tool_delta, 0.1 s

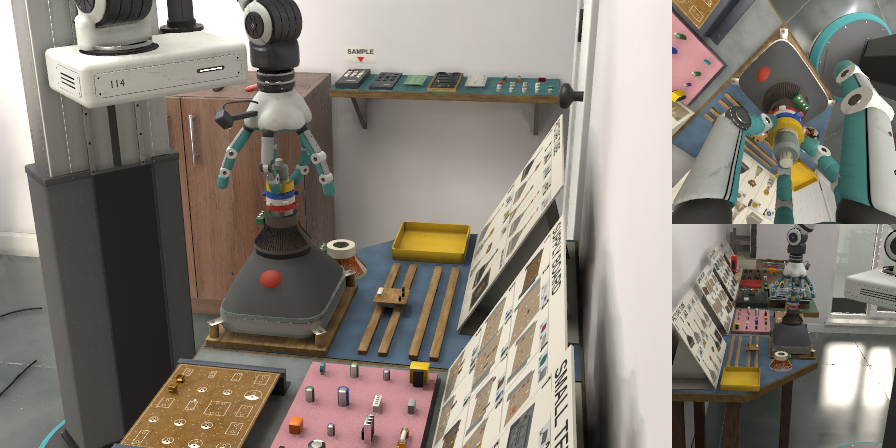R -99 465 1381, 0 100 0, 28 0 96, 38, tips 0 -26 146, 89 -29 145, 17 23 147, -15 21 146, -89 -29 145. Base. Camera 710, -1 37 93, 100 2 0

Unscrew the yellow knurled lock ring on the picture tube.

R502500500500500449485t500510496i500500500m495489495r508494496l500500500 B500500500
